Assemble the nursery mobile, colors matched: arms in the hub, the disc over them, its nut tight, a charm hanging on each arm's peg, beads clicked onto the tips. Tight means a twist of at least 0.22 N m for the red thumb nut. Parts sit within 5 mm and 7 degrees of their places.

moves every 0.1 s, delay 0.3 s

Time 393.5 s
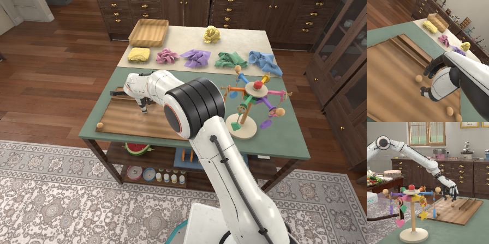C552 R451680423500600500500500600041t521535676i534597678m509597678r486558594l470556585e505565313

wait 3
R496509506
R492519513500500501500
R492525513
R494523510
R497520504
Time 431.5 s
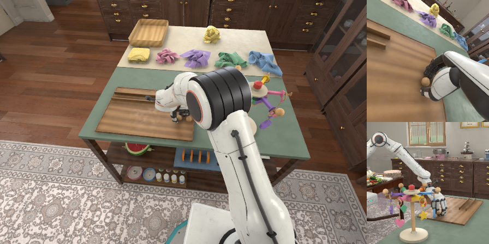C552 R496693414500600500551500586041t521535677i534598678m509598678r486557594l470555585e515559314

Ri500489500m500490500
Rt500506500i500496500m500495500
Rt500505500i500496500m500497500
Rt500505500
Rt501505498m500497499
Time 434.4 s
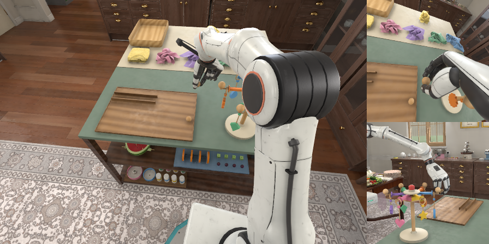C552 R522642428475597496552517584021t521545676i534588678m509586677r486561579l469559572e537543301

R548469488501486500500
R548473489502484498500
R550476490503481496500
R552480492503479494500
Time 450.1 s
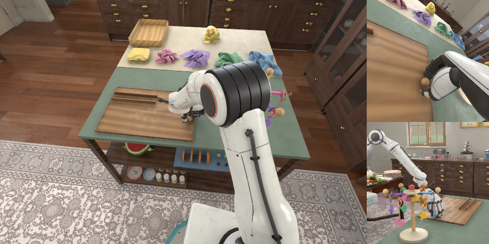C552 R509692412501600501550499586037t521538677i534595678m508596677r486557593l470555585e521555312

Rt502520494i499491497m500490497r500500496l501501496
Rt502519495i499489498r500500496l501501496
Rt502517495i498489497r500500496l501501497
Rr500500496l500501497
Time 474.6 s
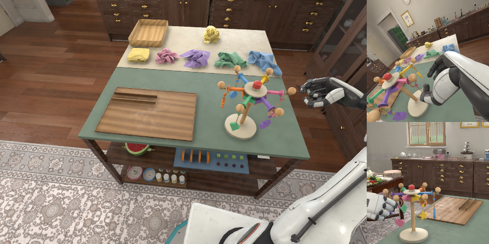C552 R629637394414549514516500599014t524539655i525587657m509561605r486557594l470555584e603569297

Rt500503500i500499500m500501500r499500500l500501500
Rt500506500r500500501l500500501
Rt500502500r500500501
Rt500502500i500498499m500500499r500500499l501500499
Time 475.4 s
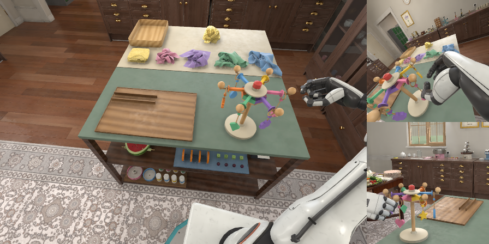C552 R629637394414550514516500599005t524546654i526584657m509562605r486557594l470555584e603569297

hold
hold
R498500500
hold
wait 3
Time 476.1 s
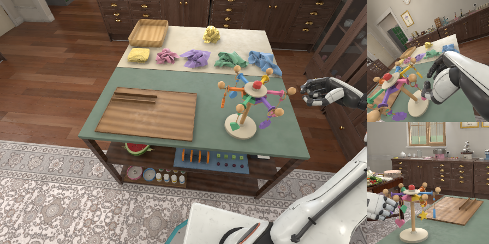C552 R628637394414550514516500599002t524549655i526584656m509562605r486557594l470556585e603569297

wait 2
R487500499
R477501500
R474505500
R479510500
R484511501
R487507501
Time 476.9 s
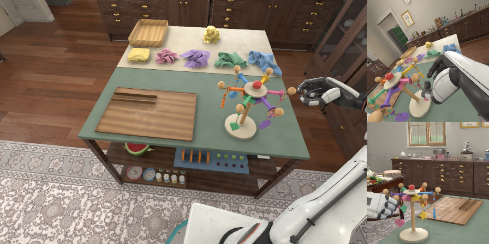C552 R625637394414549514516500599002t524549655i526584656m509562605r486557594l470556585e601566296

R487504500
R488501500
R491498501
R494496500
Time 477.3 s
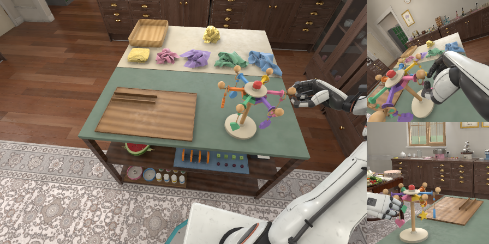C552 R616641395414549514516500599002t524549655i526584656m509562605r486557594l470556585e598563297

R496496499
R496497499
R496497500
R496498500
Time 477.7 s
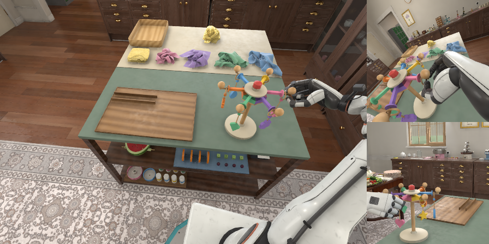C552 R613640396414550514516500599002t524549655i526584656m509562605r486557594l470556585e596561297

hold
hold
hold
hold
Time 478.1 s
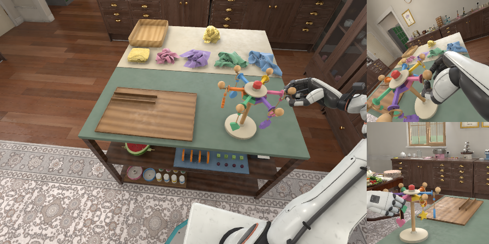C552 R611639396414550514516500599002t524549655i526584656m509562605r486557594l470556585e595560297

hold
hold
hold
hold
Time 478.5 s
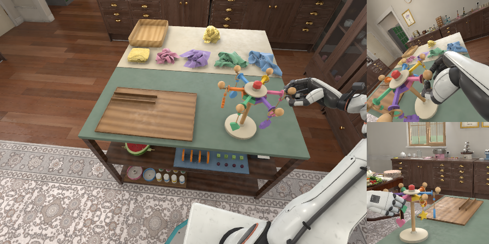C552 R611639396414550514516500599002t524549655i526584656m509562605r486557594l470556585e595560297

hold
R500501499
R501502499
R502503499
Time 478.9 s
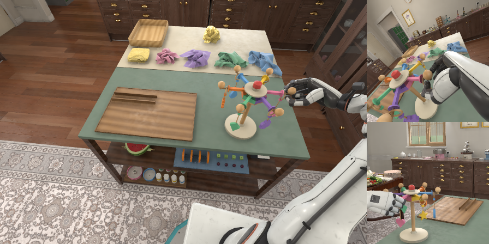C552 R611639396414550514516500599002t524549655i526584656m509562605r486557594l470556585e595560297

R503503499
R504504498
R505505498
R511502497
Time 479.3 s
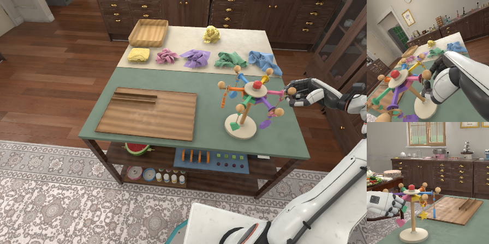C552 R612640396414550514516500599002t524549655i526584656m509562605r486557594l470556585e595560297

R518497497
R524491497
R524488497
R523491497
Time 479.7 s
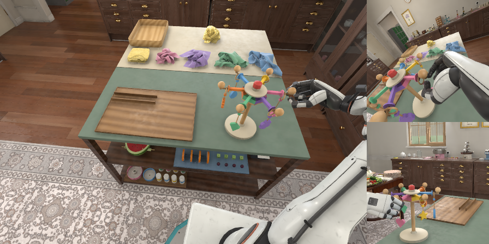C552 R616640395414550514516500599002t524549655i526584656m509562605r486557594l470556585e597562297

R519498498
R510501499
hold
hold
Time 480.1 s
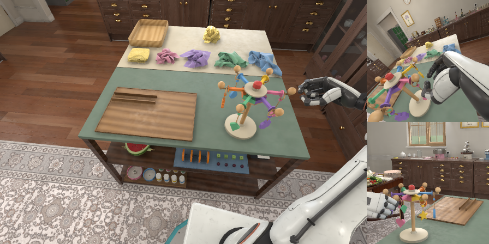C552 R627637394414550514516500599002t524549655i526584656m509562605r486557594l470556585e602567296

hold
R501488495t500497500i499503500
R500475490t500491500i499509500
R492462482500499499500t499486501i498513500
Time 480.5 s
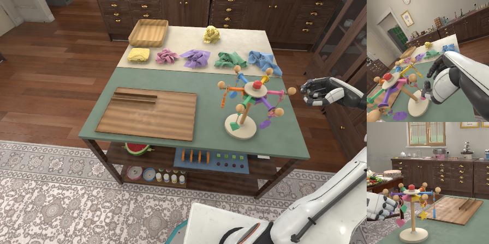C552 R628637394414550514516500599002t524549655i526584656m509562605r486557594l470556585e603569297

R483457477t498484505i497516505
R483457478t496487509i497514510
R488464481t497491508i498509509
R491474486500499500500
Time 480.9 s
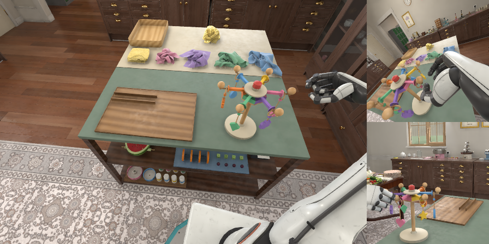C552 R627625389414550514516500599020t524538655i524596657m509562605r486557594l470556585e600562293

R493483490t500498502i500500501
R495492495
Rt501500501
hold
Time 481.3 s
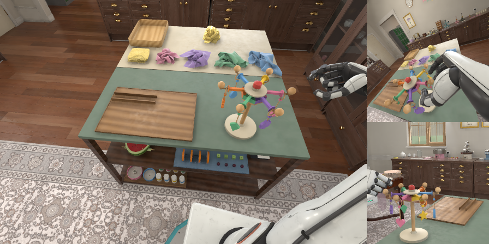C552 R622610382415551514516500599037t520526665i521608667m509562605r486557594l470556585e592551286

hold
hold
hold
hold
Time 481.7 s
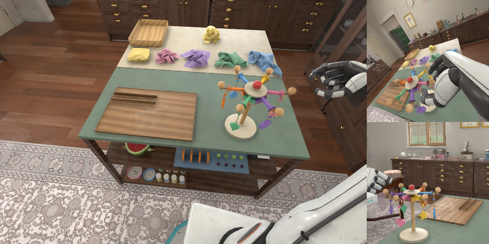C552 R621609381415550513516500599037t522526666i521607667m509562605r486557594l470556585e591550285

hold
hold
hold
hold
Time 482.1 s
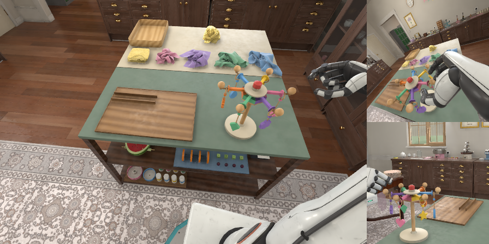C552 R621609381415550513515500599037t522526666i521607667m509562605r486557594l470556585e591550285

hold
hold
hold
hold
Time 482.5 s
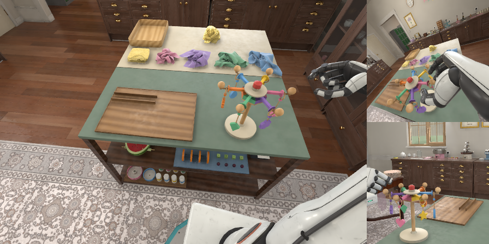C552 R621609381415550513515500599037t522526666i521607667m509562605r486557594l470556585e591550285

done
